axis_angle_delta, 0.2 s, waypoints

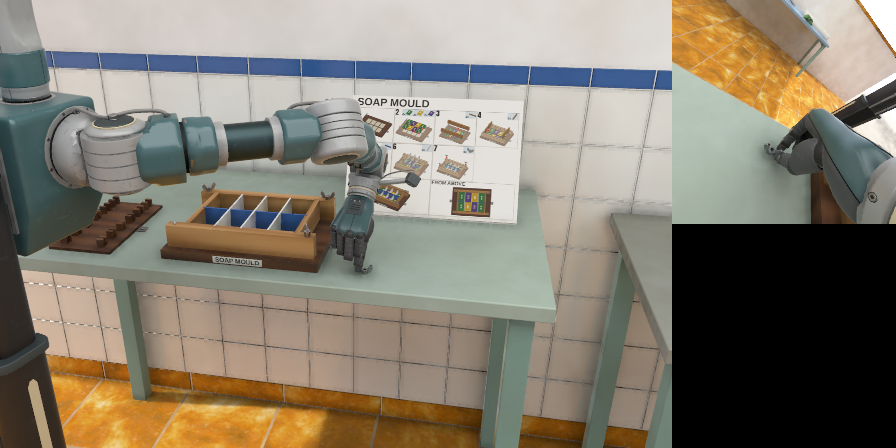R 472 -373 20, -8 -1 -100, -99 -13 8, 0, tips 15 40 124, 16 52 125, 7 43 72, -10 40 64, -21 39 58. Base. Camera -636 -881 669, 81 41 -42, 45 -89 -1

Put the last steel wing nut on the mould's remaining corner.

position: 0.0 0.1 0.7; thumb: 0.4 2.5 -1.1; index: 0.5 -2.5 -1.2; middle: 0.0 0.0 -0.3; ring: 0.0 0.0 -0.3; little: 0.1 0.1 -0.3
base: 0.0 0.0 0.0
